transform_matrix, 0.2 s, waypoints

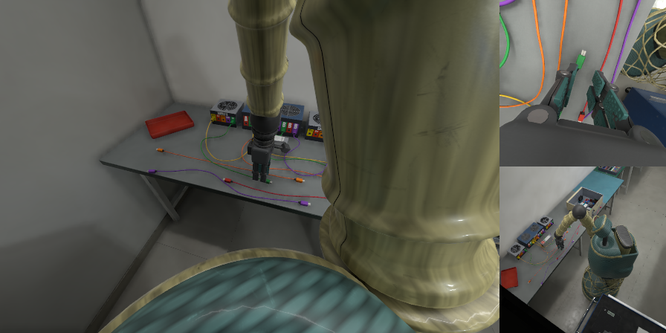R 469 -259 59, 0 1 -100, -71 71 1, 29. Base. Head -27 46. Camera 122 -37 527, 62 -31 -72, -45 -89 0
matrix: -0.709 -0.705 -0.004 0.469 -0.705 0.709 0.006 -0.259 -0.002 0.007 -1.000 0.059; gripper: 0.029
base: 0.000 0.000 0.000
head: -0.469 0.810

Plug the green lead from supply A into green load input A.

matrix: -0.739 -0.674 -0.015 0.473 -0.674 0.739 0.003 -0.264 0.009 0.013 -1.000 0.051
head: -0.466 0.810
